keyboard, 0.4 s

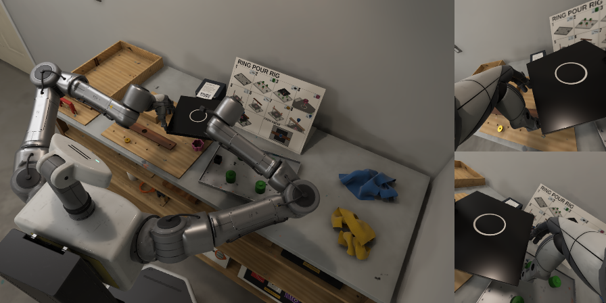R -16 924 891, -20 98 6, 32 1 95, 73, tips 11 6 134, 25 96 135, 6 95 135, -11 43 71. L -231 922 933, 20 98 -3, -6 -1 -100, 74, tips 11 -6 134, 26 -96 135, 7 -96 135, -11 -44 71. Base. Camera 2002, 0 77 64, 100 0 0

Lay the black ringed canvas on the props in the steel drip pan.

R> a1 w1 x2 thumb 0 1 0 index 1 1 1 L> x2 index 0 1 1 B 0 -4 -0.4
